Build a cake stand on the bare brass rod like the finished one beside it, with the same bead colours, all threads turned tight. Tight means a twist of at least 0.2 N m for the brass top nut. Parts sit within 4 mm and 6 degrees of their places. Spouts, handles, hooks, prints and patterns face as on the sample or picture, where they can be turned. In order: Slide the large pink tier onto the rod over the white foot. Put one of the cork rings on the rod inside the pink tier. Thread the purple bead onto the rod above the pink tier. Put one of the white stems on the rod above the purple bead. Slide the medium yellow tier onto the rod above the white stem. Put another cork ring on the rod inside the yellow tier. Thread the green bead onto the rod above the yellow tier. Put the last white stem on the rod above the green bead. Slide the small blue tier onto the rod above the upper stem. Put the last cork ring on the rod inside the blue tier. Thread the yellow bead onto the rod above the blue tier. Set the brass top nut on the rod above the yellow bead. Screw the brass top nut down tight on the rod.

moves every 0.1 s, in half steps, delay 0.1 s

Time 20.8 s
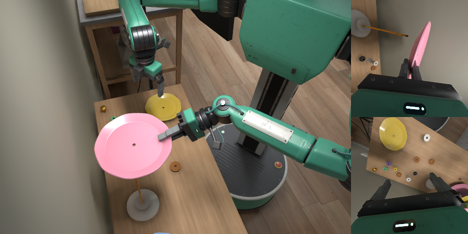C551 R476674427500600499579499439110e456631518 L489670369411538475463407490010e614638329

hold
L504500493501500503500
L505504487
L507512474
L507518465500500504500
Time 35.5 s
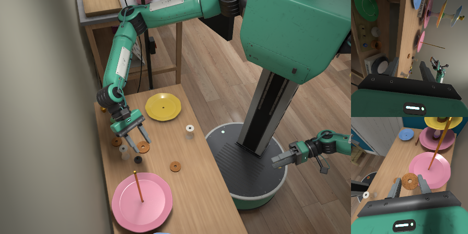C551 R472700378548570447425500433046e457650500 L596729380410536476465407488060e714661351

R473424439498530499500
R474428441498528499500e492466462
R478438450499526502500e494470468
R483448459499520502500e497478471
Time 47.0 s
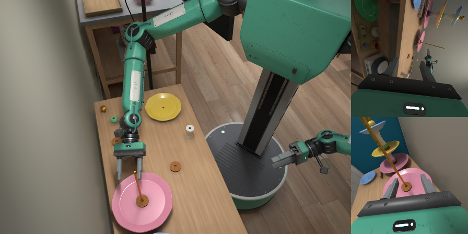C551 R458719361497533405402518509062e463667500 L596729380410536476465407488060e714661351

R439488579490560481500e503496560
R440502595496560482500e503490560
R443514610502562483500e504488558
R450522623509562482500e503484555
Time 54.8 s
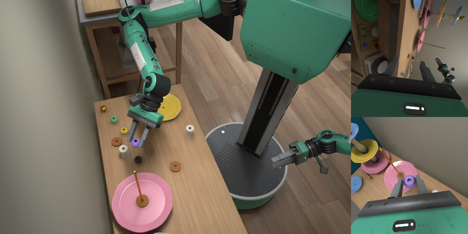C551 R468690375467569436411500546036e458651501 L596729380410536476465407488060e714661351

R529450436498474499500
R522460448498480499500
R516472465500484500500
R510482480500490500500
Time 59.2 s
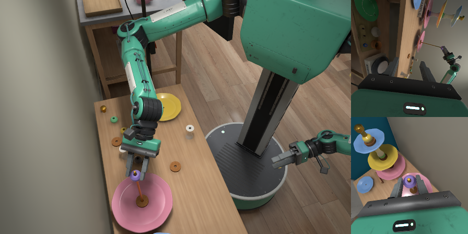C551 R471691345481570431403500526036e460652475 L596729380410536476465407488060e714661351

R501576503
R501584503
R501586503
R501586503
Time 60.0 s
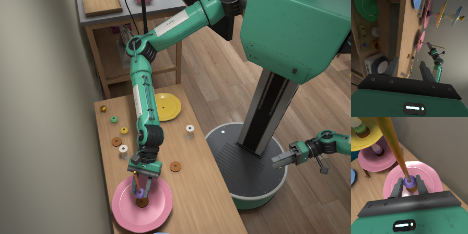C551 R471730345482569430403500525036e468670473 L596729380410536476465407488060e714661351

R501566503
R501548503
R501532503
R499514502
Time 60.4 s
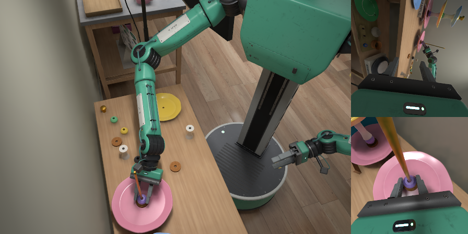C551 R471741345482569430403500525036e471674472 L596729380410536476465407488060e714661351

R500508504
hold
hold
R499500502500500500500
hold
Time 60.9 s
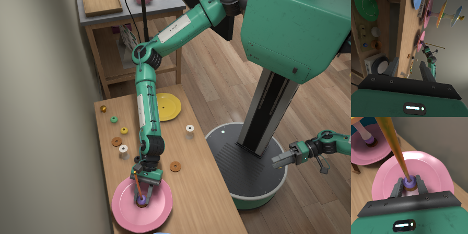C551 R471742345482568429403500525036e471675472 L596729380410536476465407488060e714661351

hold
hold
R501498503
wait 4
R501498503500500500515 L494500508495502497504
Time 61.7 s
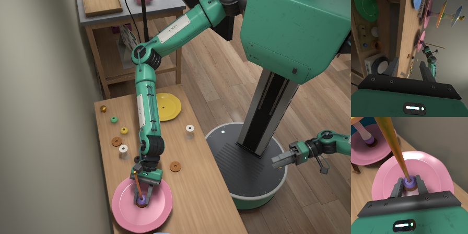C551 R471742345482569430403500525036e471675472 L596729380410536476465407488060e714661351

L483502516489504494500
R502500505 L468504526482508491500
R503498513503500499500 L454506537476512485500
R503490520 L439508547467516481500
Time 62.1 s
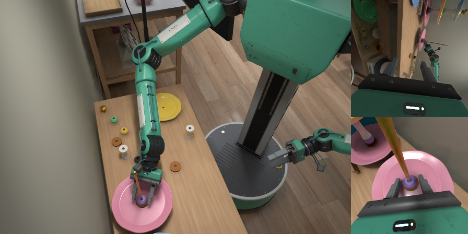C551 R471742345482569430403500525051e471675472 L592730383411538476461408497064e710665350

R505478525 L428510557460520477500e405570483
R508472538500502500500 L422512563457524473500e385572483
R507470551500504500509 L419512564457526473500e375568489
R504474565500506500500 L419512566457528473500e366560494
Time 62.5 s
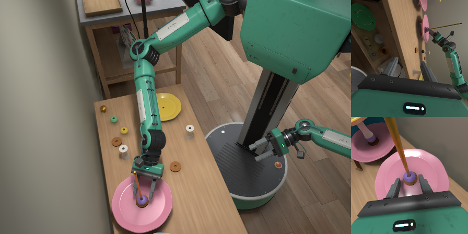C551 R472738351481570431403500526051e469673478 L577732394414546477449419528064e691680348

R502478580498510499500 L419512566457528473500e358550501
R499486594498514499500 L419512566457530473500e355540506
R496492604500516500500 L421512565459532474500e352528511
R494494607500516500500 L422512563461532475500e354516517
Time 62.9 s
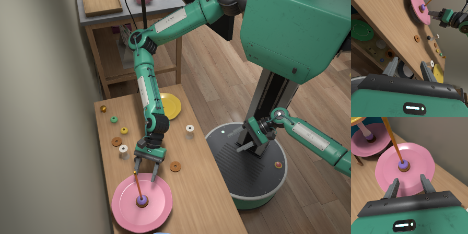C551 R472734371475569432406500535060e466672499 L557736410420557479446449566064e653693349

R495494610500518500500 L419512564461532475500e355504524
R495494610500518500500 L422510563463534476500e361494529
R494496612500518500500 L428510560466534478500e372486530
R492496611500518500500 L440508550472528481500
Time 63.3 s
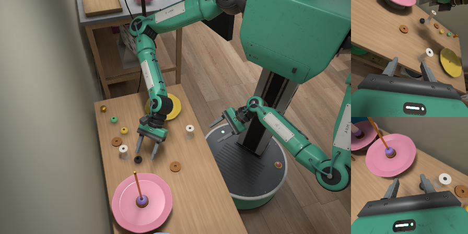C551 R470733395466569436412500547060e467667519 L539738424426565480459481589064e622693355

R495494610500518500500 L452504540479522484500
R495492610500518500500 L467504528486516488500
R495494610500518500500 L483502516492512494500
R496496608502518501500 L494500508496506498500
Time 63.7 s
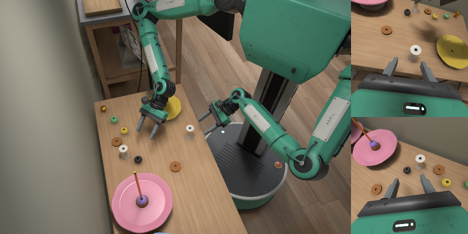C551 R468732419458569441419501558060e468657537 L529740432431569481472499596064e609690360

R496494604502518501500
R494494589500516500500
R497496571500512500500 L503498499
R499496549500508500500
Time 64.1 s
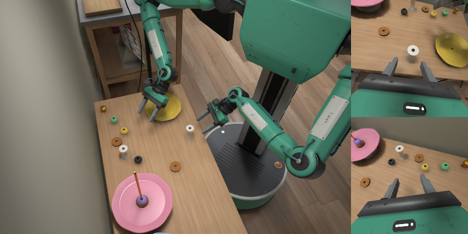C551 R467731438452569447426500567060e470648546 L529740432431570481474500597064e608690360

R499496529
R500498513500502500500
hold
hold
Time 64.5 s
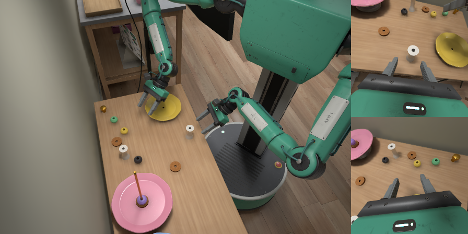C551 R466731446450570448429501570060e471643550 L529740432431570481474500596064e608690360

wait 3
R504498500
L504498500
hold
R503498499
hold
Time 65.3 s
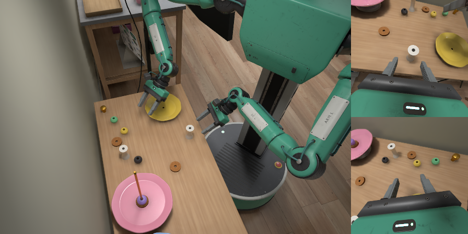C551 R466731446450570449429501570060e471643550 L529740432431570481474500596064e609690360

L500498500
L497502501
L492508503
L480516503
L472524501
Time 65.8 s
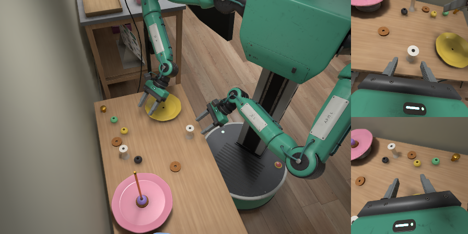C551 R466731446450570449429501570060e471643550 L528741432431570481474500596064e608690360

L470528498
L469530495
L474526493
L479522493
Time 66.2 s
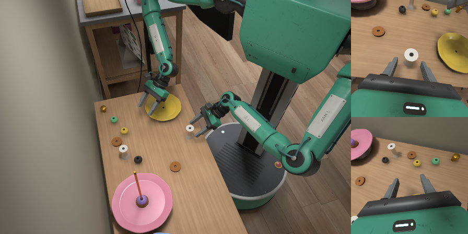C551 R466731446450570449429501570060e471643550 L520747432431570481474500596064e605691364

L484518496
L488512496
L493508496
L496504498
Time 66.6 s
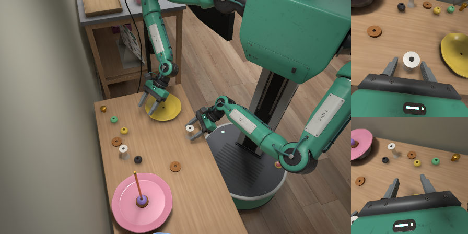C551 R466731446450570449429501570060e471643550 L516752431431570481474500596064e604692365

hold
hold
L502498501500500500460
L502498501500500500460
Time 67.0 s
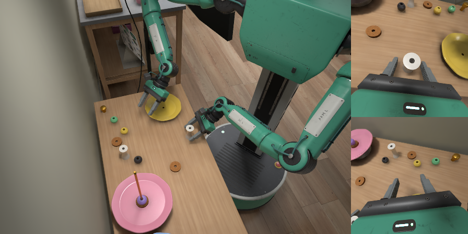C551 R466731446450570449429501570060e471643550 L515752431431570481474500596064e604692366

L503498499500500500460
L503498499500500500468
hold
hold
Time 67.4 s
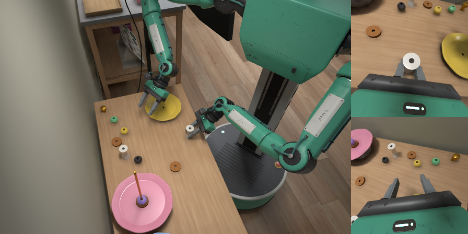C551 R466731446450570449429501570060e471643550 L515752431431570481474500596024e604692365

hold
hold
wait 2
L502492501
L502484501
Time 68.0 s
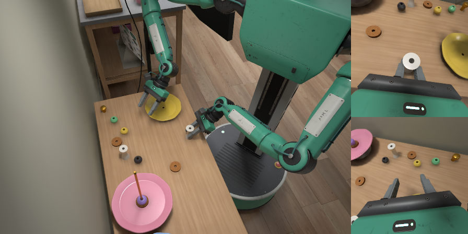C551 R466731446450570449429501570060e471643550 L515752431431570481474500596023e604692366

L502474501
L501462498
L499450493500498500500
L496442487500496500500
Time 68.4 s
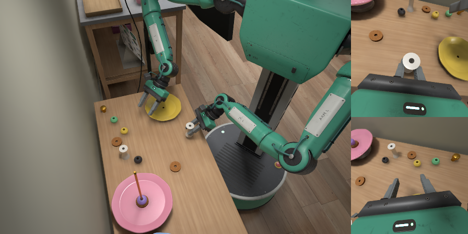C551 R466731446450570449429501570060e471643550 L515746430431570481473499596023e603690364

L489436474499494502500
L482434461499492502500
L476434447500488500500
L471432433500486500500
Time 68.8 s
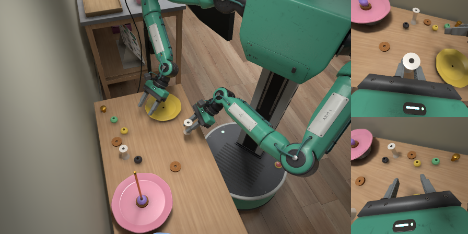C551 R466731446450570449429501570060e471643550 L511731422432570477467500594023e601682358

L468432427500484500500
L464434425500484500500
L464434425500484500500
L467432424499484502500
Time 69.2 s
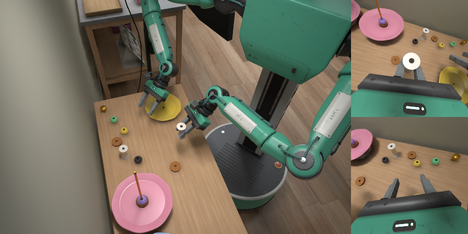C551 R466731446450570449429501570060e471643550 L503716406436570469456499590023e599674352

L467432424499484502500
L466432426500484500500
L466432426500484500500
L466432426499484502500
